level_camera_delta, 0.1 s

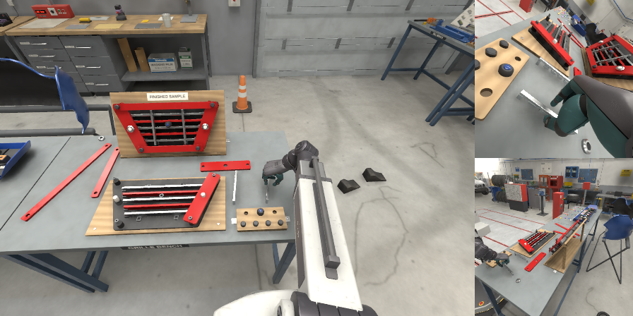R 146 758 557, 1 100 1, -99 1 15, 7, tips 15 29 122, 15 66 123, 6 36 87, -9 31 78, -18 32 70. Base. Head -3 47. Camera 803, 0 73 68, 100 0 0

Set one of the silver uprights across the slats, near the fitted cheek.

R498507500499500500499t500500500i500500500m500500500r500500500l501500500 B500500500
